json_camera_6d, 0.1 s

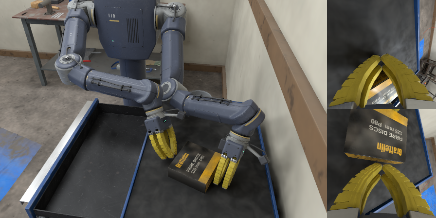R 22 170 947, 31 95 6, -47 21 -85, 0. L 187 244 862, -29 94 19, -44 4 -90, 0. Camera 1689, 0 -80 -60
{"right": {"position": [0.022, 0.170, 0.947], "rotation": [0.823, -0.237, -0.517, -0.475, 0.214, -0.854], "gripper": 0.000}, "left": {"position": [0.187, 0.244, 0.862], "rotation": [0.849, 0.347, -0.398, -0.438, 0.041, -0.898], "gripper": 0.000}}

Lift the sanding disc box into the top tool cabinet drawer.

{"right": {"position": [0.029, 0.172, 0.945], "rotation": [0.823, -0.238, -0.516, -0.474, 0.214, -0.854], "gripper": 0.000}, "left": {"position": [0.179, 0.241, 0.866], "rotation": [0.849, 0.347, -0.398, -0.438, 0.041, -0.898], "gripper": 0.000}}
